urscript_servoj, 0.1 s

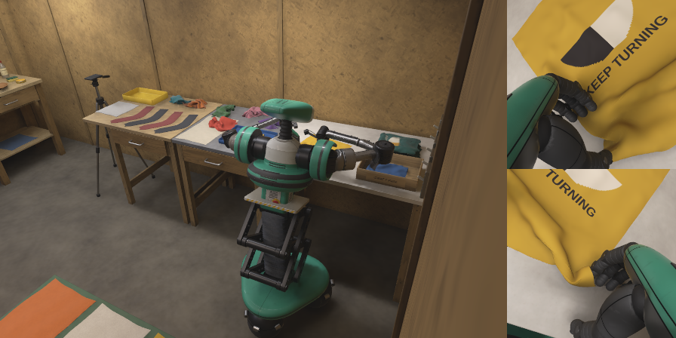R joints 101 53 -83 140 75 -92 96, 361 -87 42, -35 12 -93, 92 -13 -37, 53, tips 15 13 125, 21 80 126, 4 80 125, -12 81 121, -28 83 109. L joints 73 49 -53 118 68 -91 33, 480 126 40, -28 7 -96, -85 44 28, 52, tips 15 -13 124, 21 -80 125, 4 -81 125, -12 -80 122, -28 -83 109. Torso joints 142. Base. Camera -1395 -652 1164, 74 42 -53, 46 -89 -5
servoj([1.7667, 0.9289, -1.4496, 2.4482, 1.3168, -1.6059, 1.6770]) # right
rq_move(115) # right
set_thumb([0.015, 0.013, 0.125]) # right
set_index([0.021, 0.080, 0.126]) # right
set_middle([0.004, 0.080, 0.125]) # right
set_ring([-0.012, 0.081, 0.121]) # right
set_little([-0.028, 0.083, 0.109]) # right
servoj([1.2800, 0.8586, -0.9192, 2.0654, 1.1934, -1.5801, 0.5795]) # left
rq_move(116) # left
set_thumb([0.015, -0.013, 0.124]) # left
set_index([0.021, -0.080, 0.125]) # left
set_middle([0.004, -0.081, 0.125]) # left
set_ring([-0.012, -0.080, 0.122]) # left
set_little([-0.028, -0.083, 0.109]) # left
set_torso([0.142])
set_base([0.000, 0.000, 0.0000])

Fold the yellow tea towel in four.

servoj([1.7618, 0.9333, -1.4453, 2.4404, 1.3450, -1.6023, 1.6485]) # right
set_thumb([0.015, 0.013, 0.124]) # right
set_index([0.021, 0.081, 0.126]) # right
servoj([1.2749, 0.8703, -0.9147, 2.0786, 1.1981, -1.5798, 0.5820]) # left
set_thumb([0.015, -0.013, 0.125]) # left
set_index([0.021, -0.081, 0.125]) # left
set_middle([0.004, -0.082, 0.125]) # left
set_ring([-0.012, -0.081, 0.122]) # left
set_little([-0.027, -0.082, 0.109]) # left
set_base([0.000, 0.000, 0.0002])
